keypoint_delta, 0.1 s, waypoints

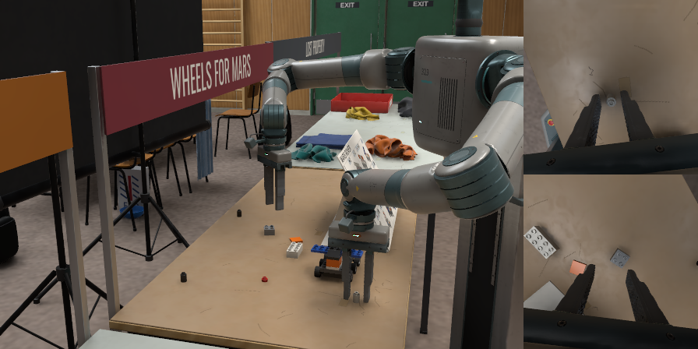R 33 522 1630, 0 100 0, -45 0 89, 52. L 211 605 1200, 0 100 0, -94 0 35, 34. Base. Camera 623, 0 26 97, 100 1 0

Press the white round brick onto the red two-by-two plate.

R501500501498500499498500499 L500500500531500488468500512 B500500500
